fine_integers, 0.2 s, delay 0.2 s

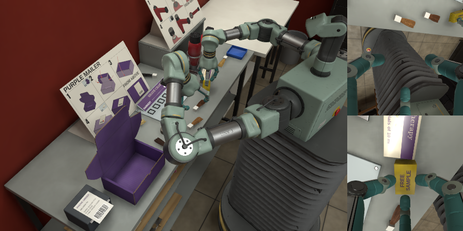R 535 19 858, 0 0 -100, -98 -20 0, 36, tips 0 -25 147, 23 13 147, -22 13 147. L 330 322 1041, 0 -44 -90, 87 -45 22, 72, tips 0 43 146, 38 -22 147, -38 -22 147. Base. Camera -301 997 1849, 53 -48 -70, -67 -75 0
53498,1941,85807,24321,-19855,-58,3587,0,-2523,14654,2312,1326,14675,-2242,1299,14702,33000,32205,104101,23608,13699,-3136,7163,0,4344,14645,3838,-2192,14673,-3799,-2182,14685,0,0,0

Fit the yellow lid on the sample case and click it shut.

53481,1858,85309,24188,-19992,-35,1952,0,-1711,14654,1508,849,14681,-1458,835,14706,32995,32201,104104,23582,13720,-3144,7132,0,4322,14717,3805,-2162,14724,-3782,-2163,14686,0,0,0
